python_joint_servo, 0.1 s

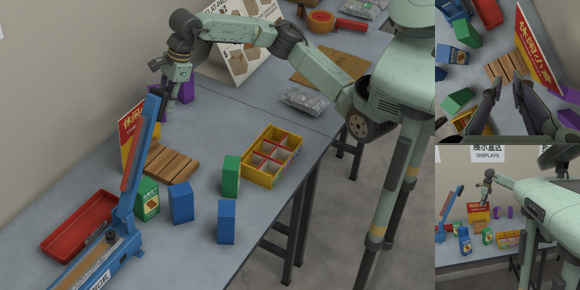R joints 22 102 -68 85 -79 96 5, 747 252 1035, 10 27 -96, 89 -46 -3, 20. Torso joints 617. Base. Camera -68 1310 2098, 38 -63 -68, -85 -53 1
arm.servo_j([0.390, 1.779, -1.179, 1.482, -1.374, 1.682, 0.087])
arm.gripper.move(0.020)
torso.move(0.617)
base.move(0.000, 0.000, 0.000)

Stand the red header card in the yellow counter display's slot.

arm.servo_j([0.376, 1.782, -1.179, 1.449, -1.371, 1.689, 0.044])
